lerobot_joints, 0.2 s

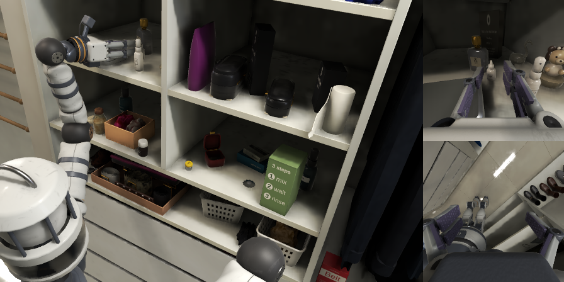R joints 169 31 49 82 -38 -104 35, 344 -220 1155, 0 0 -100, 0 -100 0, 120. L joints 169 59 119 79 -134 -111 -170, 226 532 1468, 84 54 -10, 54 -84 0, 40. Torso joints 431. Camera 151 -506 1786, 28 80 -53, 95 -29 8
{"right_j1.pos": 169.3, "right_j2.pos": 31.4, "right_j3.pos": 49.0, "right_j4.pos": 81.6, "right_j5.pos": -37.9, "right_j6.pos": -103.8, "right_j7.pos": 35.3, "right_grip.pos": 100, "left_j1.pos": 169.2, "left_j2.pos": 59.2, "left_j3.pos": 118.8, "left_j4.pos": 79.3, "left_j5.pos": -133.9, "left_j6.pos": -111.1, "left_j7.pos": -169.6, "left_grip.pos": 33, "t1.pos": 430.6}

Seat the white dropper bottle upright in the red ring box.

{"right_j1.pos": 169.4, "right_j2.pos": 31.4, "right_j3.pos": 49.0, "right_j4.pos": 81.6, "right_j5.pos": -37.9, "right_j6.pos": -103.8, "right_j7.pos": 35.3, "right_grip.pos": 100, "left_j1.pos": 169.1, "left_j2.pos": 57.8, "left_j3.pos": 116.5, "left_j4.pos": 77.0, "left_j5.pos": -136.5, "left_j6.pos": -111.3, "left_j7.pos": -169.1, "left_grip.pos": 33, "t1.pos": 430.6}
